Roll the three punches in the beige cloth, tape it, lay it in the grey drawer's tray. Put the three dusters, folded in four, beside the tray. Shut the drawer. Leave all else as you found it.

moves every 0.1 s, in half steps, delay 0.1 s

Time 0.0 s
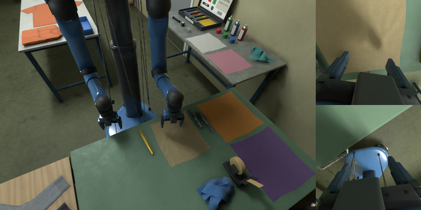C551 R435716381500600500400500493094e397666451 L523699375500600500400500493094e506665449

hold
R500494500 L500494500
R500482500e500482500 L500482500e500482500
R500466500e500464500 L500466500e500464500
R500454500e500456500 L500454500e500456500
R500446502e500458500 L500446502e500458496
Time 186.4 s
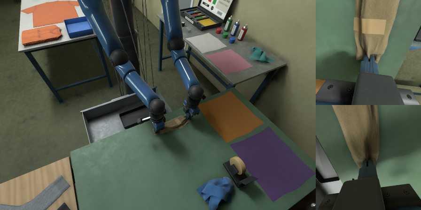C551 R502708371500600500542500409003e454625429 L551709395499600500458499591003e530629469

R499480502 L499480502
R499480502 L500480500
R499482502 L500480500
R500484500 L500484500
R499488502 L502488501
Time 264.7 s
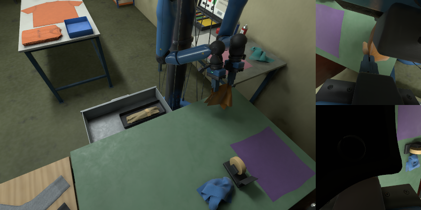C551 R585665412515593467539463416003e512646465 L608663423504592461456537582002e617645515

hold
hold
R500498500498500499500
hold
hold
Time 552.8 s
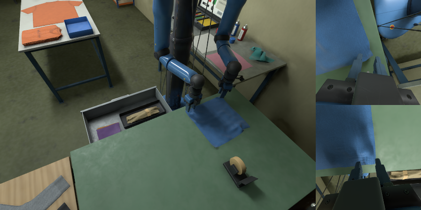C551 R555702407501600500416500446034e510646473 L612703437500600500503500600031e614645517

R510486481500470500500 L506492491500462500500
R507486483500470500500 L506492491500464500500
R507486483500470502500 L504490491500464500500
R508486481500472502500 L504490491500464500500
R510488480500472500503 L506492491500464500503
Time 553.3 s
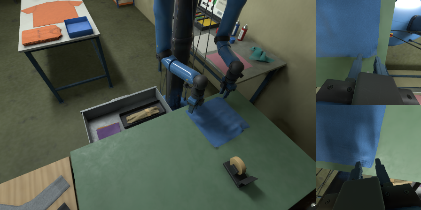C551 R557698402500600500435500424034e514646468 L613701435500600500468500595031e614646515

R510492481500470500500 L506492491500464500500
R510494480500470500500 L506492491500464500500
R510494480500472500500 L506492491500464500500
R510496480500472500504 L506492491500464500500
R510494480500470500500 L503492493500464500500
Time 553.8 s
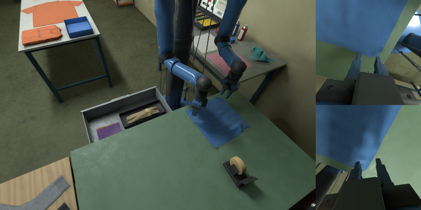C551 R560696396500600500458500409037e517646463 L615699432500600500438500578034e614646512

R508494479500470500500 L503492493500464500500
R508494479500470500500 L506492491500464500500
R510496480500472500500 L506494489500464500500
R510496480498472500500 L506496489500464500500
R510498480498470500500 L506496491500464500503
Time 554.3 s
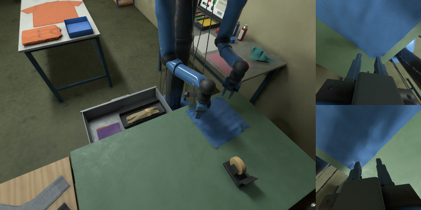C551 R563695390500600500485500401038e520644457 L616697430500600500415500552034e614646509

R510500480500470500500 L506496491500464500500
R510502480500472500500 L504498489500464500500
R510504480500472500500 L504498489500464500500
R510504480500470500500 L506496489500464500500
R510504480500470500500 L506496489500464500500
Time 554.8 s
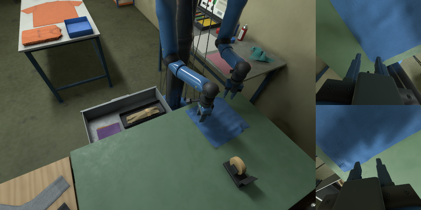C551 R565695384500600500513500401038e523643452 L618696427500600500402500520037e614646506

R512504478500472500500 L506498491500464500500
R512504480500472500500 L506498491500464500500
R510504480500472500500 L506496489500464500500
R507504485500476500500 L504496489500464500500
R506500489498484500500 L504498491500464500503
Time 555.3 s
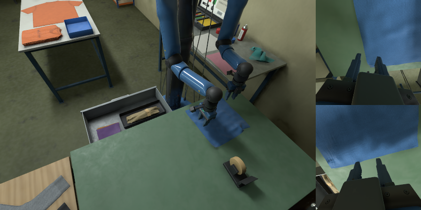C551 R568697379500600500540500408038e527641447 L619695424500600500401500485037e614646503

R503500494498492500500 L506498491500464500500
L506496489500464500500
L506496489500464500500
L506498491500464500500
L504498491500464500500
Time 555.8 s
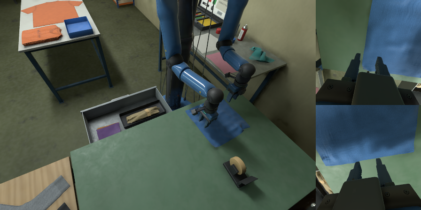C551 R569697377500600500547500412038e527641445 L621695421500600500412500452040e614646500

L504498489500464500500
L506498489500464500500
L506500489500464500500
L504502491500464500500
L504502491498464500500
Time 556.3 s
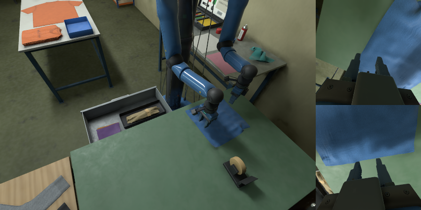C551 R569697377500600500547500411038e527641445 L622694418500600500434500425040e615646496

L506502489498464500500
L506502489500464500500
L506502489500464500500
L506502491500464500500
L504500491500464500500
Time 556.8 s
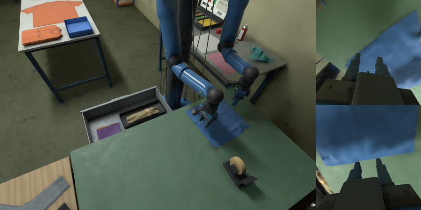C551 R569697377500600500546500411038e527641446 L624695415500600500463500407040e615646494

L504500489500464500500
L504502489500464500500
L506502491500464500500
L506502491500464500500
L504502489500464500500
